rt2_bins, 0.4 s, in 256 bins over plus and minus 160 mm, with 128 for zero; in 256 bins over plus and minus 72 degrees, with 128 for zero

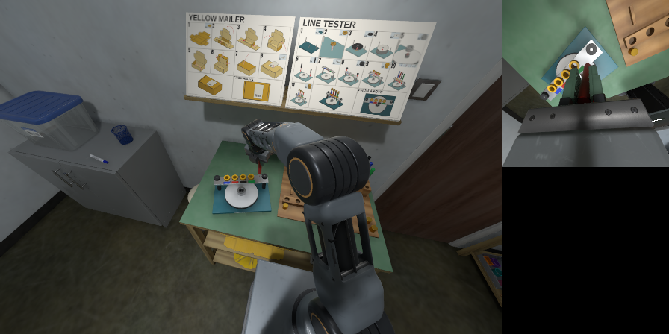R 536 259 233, 27 -10 -96, -32 -95 1, 15. Base. Camera 17 184 774, 65 15 -74, 22 -98 0

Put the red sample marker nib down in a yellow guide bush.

0 118 196 131 128 128 128 237 128 128 128
